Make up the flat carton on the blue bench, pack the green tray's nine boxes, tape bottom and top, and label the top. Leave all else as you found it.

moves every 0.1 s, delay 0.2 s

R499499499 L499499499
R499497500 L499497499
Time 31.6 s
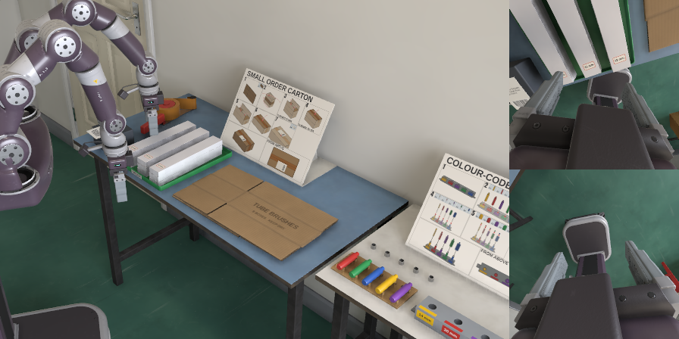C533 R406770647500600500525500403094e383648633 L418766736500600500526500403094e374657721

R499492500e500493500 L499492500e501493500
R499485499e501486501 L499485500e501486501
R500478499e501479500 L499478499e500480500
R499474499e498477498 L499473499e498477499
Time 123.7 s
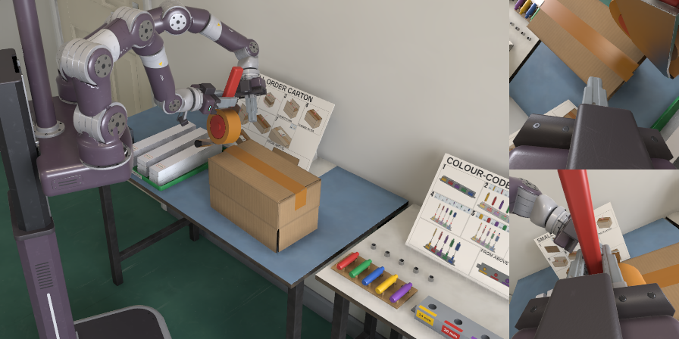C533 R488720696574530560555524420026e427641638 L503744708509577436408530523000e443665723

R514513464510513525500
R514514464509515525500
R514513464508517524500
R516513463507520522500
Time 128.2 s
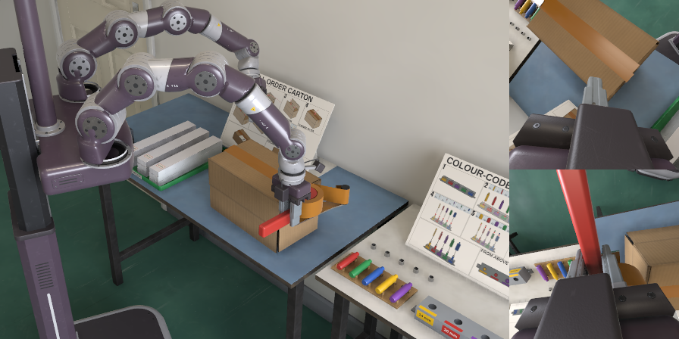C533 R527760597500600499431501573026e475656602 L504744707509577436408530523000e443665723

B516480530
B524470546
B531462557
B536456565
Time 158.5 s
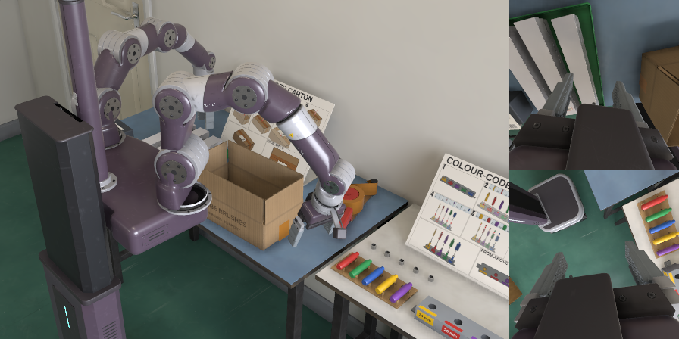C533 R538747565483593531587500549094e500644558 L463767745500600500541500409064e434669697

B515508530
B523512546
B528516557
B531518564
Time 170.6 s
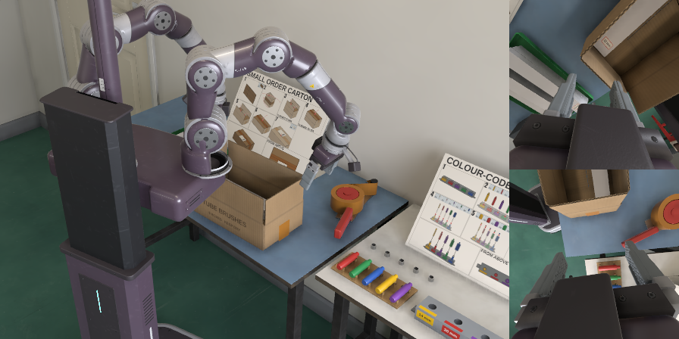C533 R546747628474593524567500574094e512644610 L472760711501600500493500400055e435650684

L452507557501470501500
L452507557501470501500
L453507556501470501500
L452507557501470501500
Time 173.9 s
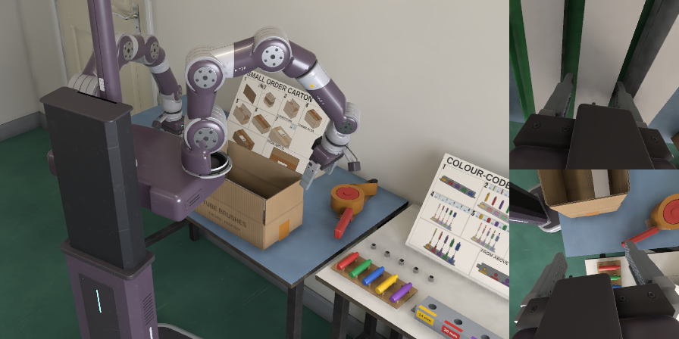C533 R546747628474593524567500574094e512644610 L433802760500600500573500431062e417689722

L500500500500500500497
L500500500
L499499500500500500497
hold
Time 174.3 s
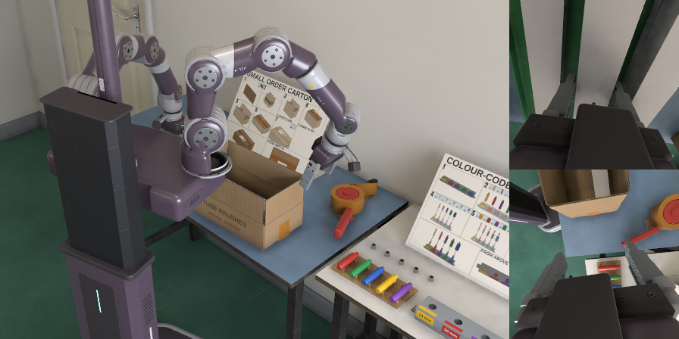C533 R546747628474593524567500574094e512644610 L433802760500600500573500431056e417689722

L499499499500500499497
hold
L499499499500500500497
hold
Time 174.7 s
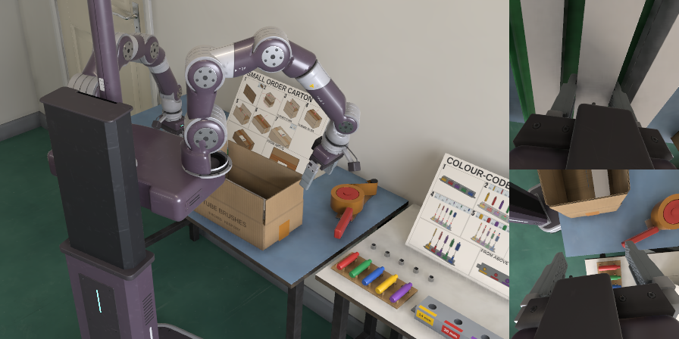C533 R546747628474593524567500574094e512644610 L433802760500600500573500431050e417689722

L500499500500500500497
hold
hold
hold
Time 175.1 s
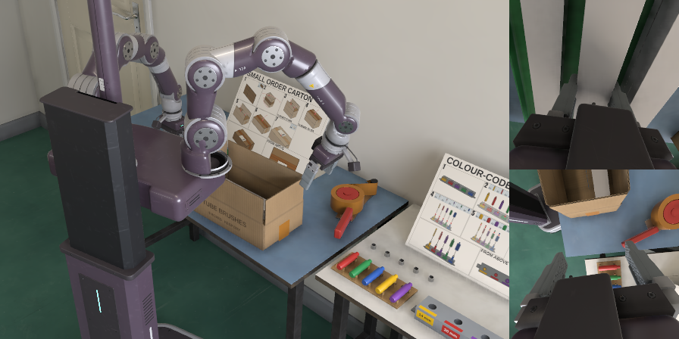C533 R546747628474593524567500574094e512644610 L433802760500600500573500431048e417689722

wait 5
Re500499500 L499487499e498493493
L499476499
L500471499
L500469498500501500500
L503455496500509500500
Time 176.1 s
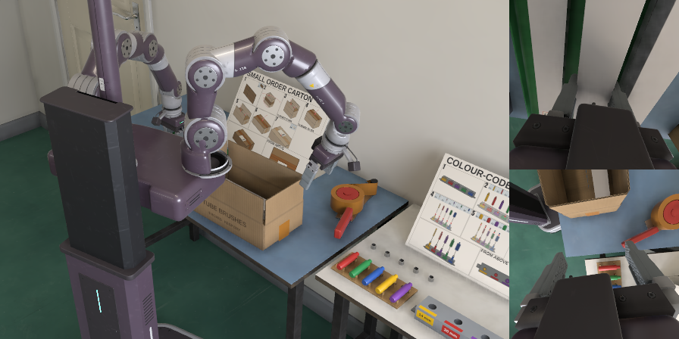C533 R546747628474593524567500574094e512644610 L433797760500600500573500431048e417685720

L506442490500518500500
L512437481499523500500
L519441471499524500500
L525449462499523500500
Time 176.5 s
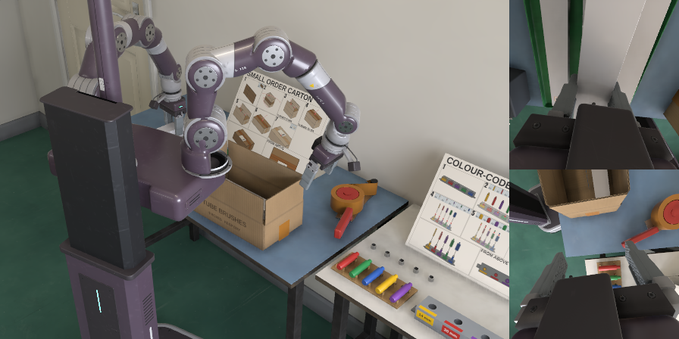C533 R546747629474593524567500574094e512644610 L435776757500600501560500420048e416664712

L529457456499523500500
L531465452499524500500
L534471448499524500500
L535478446498523500500
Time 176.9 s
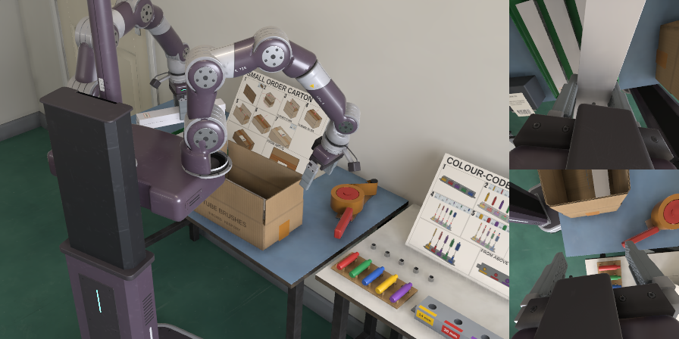C533 R546747628474593524567500574094e513644610 L444757743501600501533501406048e418651700

L536483444498524500500
L537489443499524500500
L537493443499523500500
L537498442499524500500
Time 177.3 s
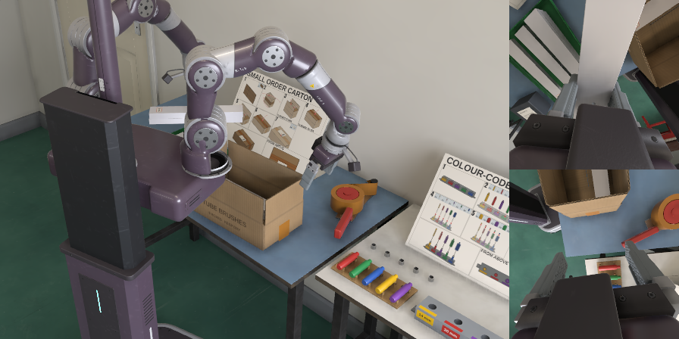C533 R546747628474593524567500574094e513644610 L459747720500600500499500400048e423642685

L537502444499524499500
L537506444499523499500
L536511444499523500500
L535517444499524500500
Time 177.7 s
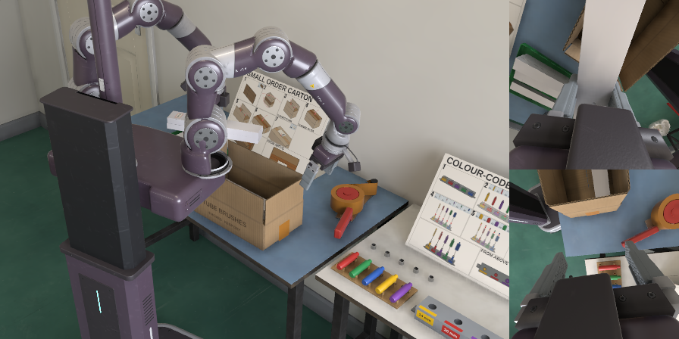C533 R546747628474593524567500574094e512644610 L477747693500600501461501408048e432642671

L532520450499522499500
L520513467499514499500
L506504488
hold
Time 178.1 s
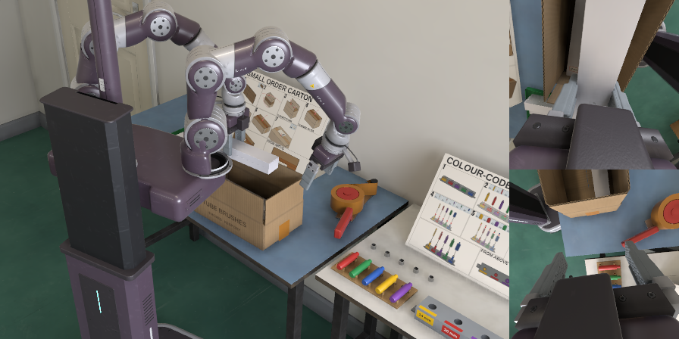C533 R546747628474593524567500574094e512644610 L490753673499600501435500424048e441648664

L498499500499500499500
hold
L500501499500500500500
L501512498504500504500
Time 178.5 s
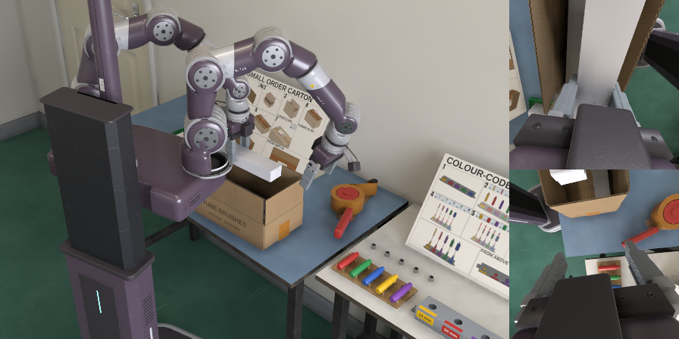C533 R546746628474593524567500574094e512644610 L492754670500600500432500426048e443649663

L503522497507500507500
L506523492504500505500
L507521488499500501500
L502527490494500498500
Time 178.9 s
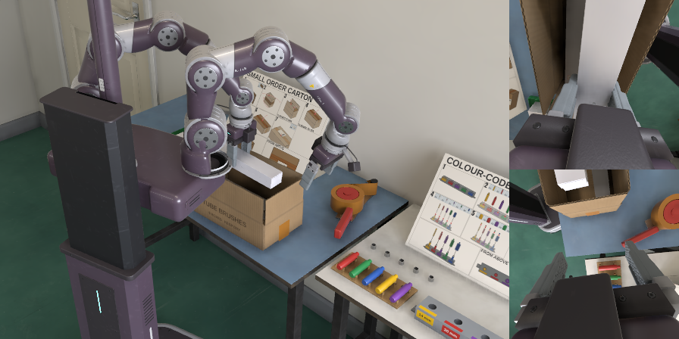C533 R546747628474593524567500574094e512644610 L493759669494600505432500426048e447654661

L495536494490500498500
L491542496490499500500
L489545496492499502500
L490545495494500502500
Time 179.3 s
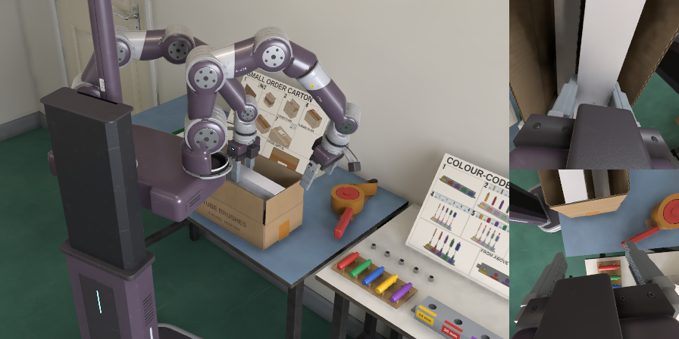C533 R546747628474593524567500574094e512644610 L494772666493600498432494426048e453663662

L492543494496500502500
L493541495497500501500
L494537496498500501500
L496527497
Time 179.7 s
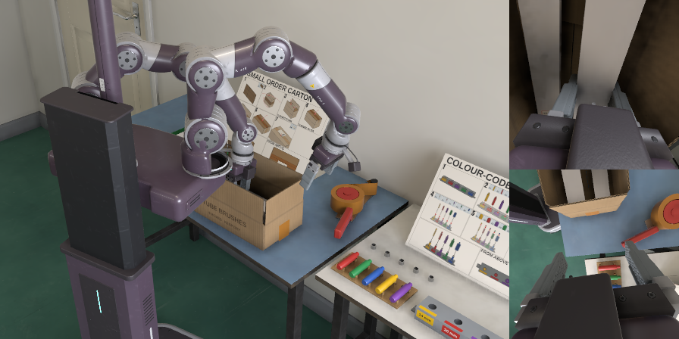C533 R546747628474593524567500574094e512644610 L491791664489599489433485427048e458678665

L498517498
L499507499
L498502500
L499499500
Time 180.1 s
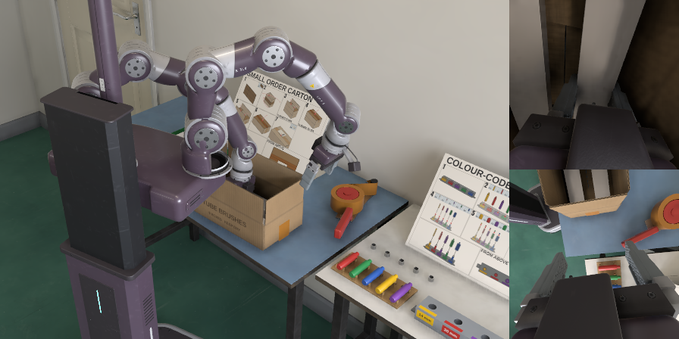C533 R546747628474593524567500574094e512644610 L490804662488598487434482427048e460689665

hold
L499499500500500500507
hold
hold
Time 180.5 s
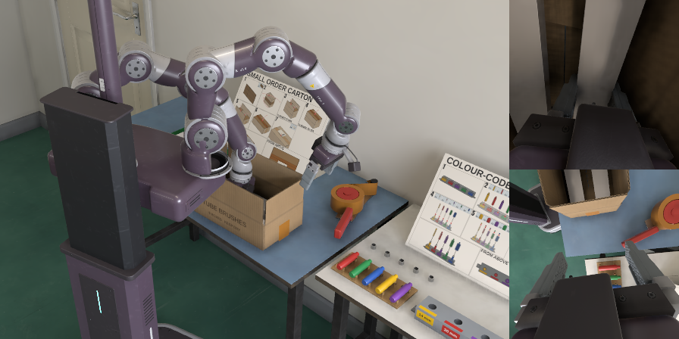C533 R546747628474593524567500574094e512644610 L489805662488598487434483427048e460689665

hold
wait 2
L500491501
L501483502
L502479502
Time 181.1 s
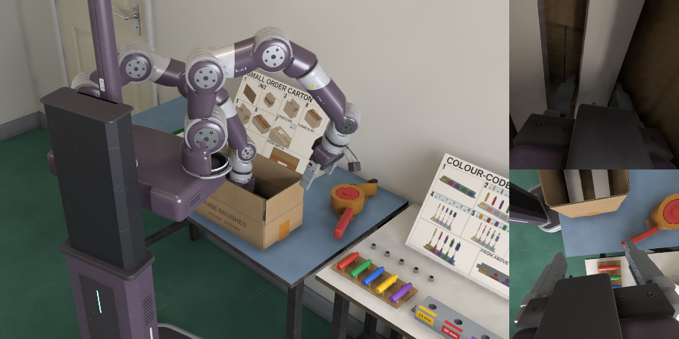C533 R546747628474593524567500574094e512644610 L489805663488598487434483427055e460689665

L501481502
L500488501
hold
hold
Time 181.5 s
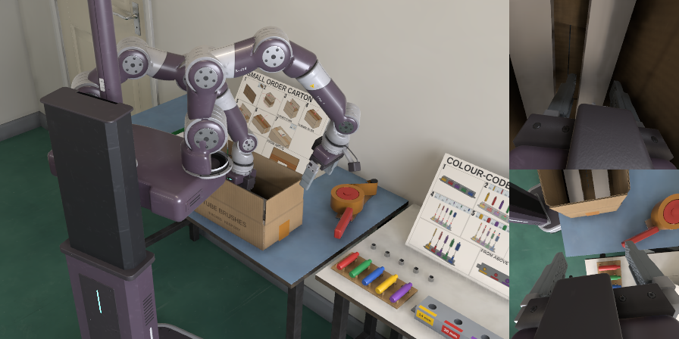C533 R546747628474593524567500574094e512644610 L490797663488599487434483427055e459683665

hold
hold
L505498507503500496460
L511498513507500493460
L512499515509500492460
